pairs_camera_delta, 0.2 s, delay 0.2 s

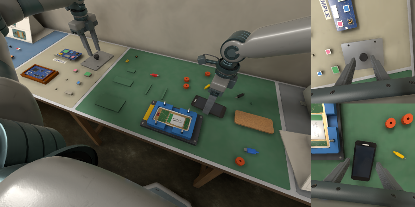R 229 -1 613, 0 61 79, 51 -68 53, 84. L -336 -289 792, 0 61 79, 46 -70 54, 48. Base. Camera 513, 0 -61 -79

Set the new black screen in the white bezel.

R: position x=+0 y=+6 z=+8 | L: position x=+0 y=+0 z=+0 | base forward=+0 left=+0 turn_left=+0.0
